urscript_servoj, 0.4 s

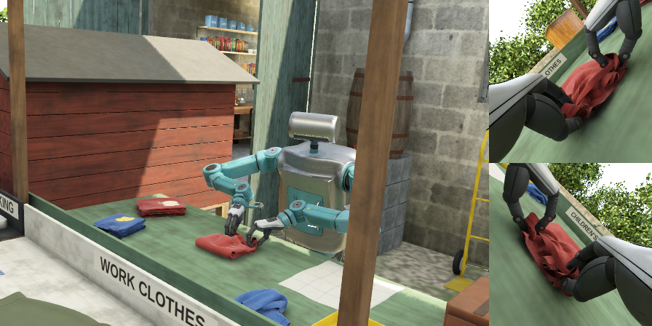R joints 80 47 -87 131 9 -62 73, 524 -74 16, 37 18 -91, 82 41 41, 0, tips 16 45 120, 21 58 123, 4 59 123. L joints 86 42 -94 130 8 -65 80, 527 56 18, 37 -18 -91, -82 40 -41, 6, tips 17 -40 121, 21 -60 124, 4 -62 124. Torso joints 166. Base. Camera 1831 1317 718, -68 -70 -20, -72 69 6
servoj([1.3897, 0.8130, -1.5195, 2.2936, 0.1618, -1.0856, 1.2825]) # right
rq_move(255) # right
set_thumb([0.016, 0.045, 0.120]) # right
set_index([0.021, 0.058, 0.123]) # right
set_middle([0.004, 0.059, 0.123]) # right
servoj([1.5074, 0.7378, -1.6433, 2.2679, 0.1459, -1.1332, 1.3927]) # left
rq_move(239) # left
set_thumb([0.017, -0.040, 0.121]) # left
set_index([0.021, -0.060, 0.124]) # left
set_middle([0.004, -0.062, 0.124]) # left
set_torso([0.166])
set_base([0.000, 0.000, 0.0000])

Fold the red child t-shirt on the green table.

servoj([1.3798, 0.8112, -1.5192, 2.2888, 0.1376, -1.0795, 1.2868]) # right
set_thumb([0.018, 0.059, 0.114]) # right
set_index([0.020, 0.044, 0.119]) # right
set_middle([0.004, 0.054, 0.122]) # right
servoj([1.4976, 0.7364, -1.6456, 2.2634, 0.1301, -1.1295, 1.3961]) # left
rq_move(255) # left
set_thumb([0.018, -0.058, 0.114]) # left
set_index([0.020, -0.046, 0.119]) # left
set_middle([0.004, -0.055, 0.122]) # left
